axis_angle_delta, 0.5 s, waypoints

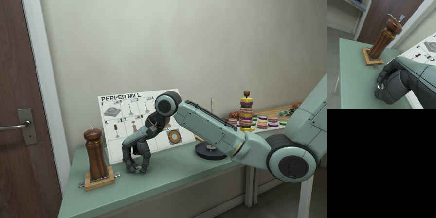R 707 56 19, 0 0 -100, 100 -3 0, 20, tips 19 35 149, 31 73 150, 8 74 150, -14 49 80. Base. Camera 404 488 325, 40 -90 -19, -92 -39 -6

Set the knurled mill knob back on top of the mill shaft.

position: 0.0 0.0 1.5; gripper: 0.2; thumb: 0.1 0.8 -0.2; index: -0.1 -0.2 -0.1; middle: 0.0 -0.4 -0.1; ring: 0.0 0.0 -0.7
